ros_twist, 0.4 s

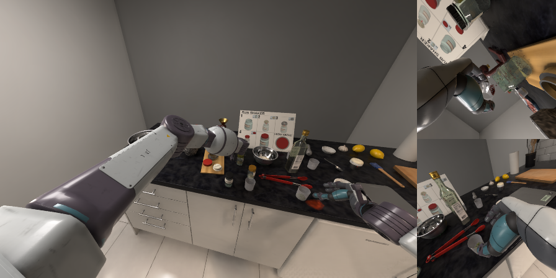R 725 -304 1021, 48 56 -68, 76 -64 1, 73, tips 21 11 153, 30 105 155, 6 104 155. L 994 284 1055, 29 96 -3, -93 29 21, 46, tips 22 -24 154, 30 -90 155, 6 -91 155. Base. Camera 134 33 1555, 80 31 -51, 37 -93 0

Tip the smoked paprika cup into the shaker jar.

right_twist: {linear: {x: 0.000, y: 0.000, z: 0.000}, angular: {x: 0.00, y: 0.00, z: 0.00}}
right_gripper: {position: 0.073}
right_thumb: {thumb_x: 0.000, thumb_y: 0.000, thumb_z: 0.000}
right_index: {index_x: 0.000, index_y: 0.000, index_z: 0.000}
right_middle: {middle_x: 0.000, middle_y: 0.000, middle_z: 0.000}
left_twist: {linear: {x: 0.000, y: -0.002, z: 0.000}, angular: {x: 0.00, y: 0.01, z: -0.01}}
left_gripper: {position: 0.044}
left_thumb: {thumb_x: 0.000, thumb_y: 0.000, thumb_z: 0.000}
left_index: {index_x: 0.000, index_y: 0.000, index_z: 0.000}
left_middle: {middle_x: 0.000, middle_y: 0.000, middle_z: 0.000}
cmd_vel: {linear: {x: 0.000, y: 0.000}, angular: {z: 0.000}}
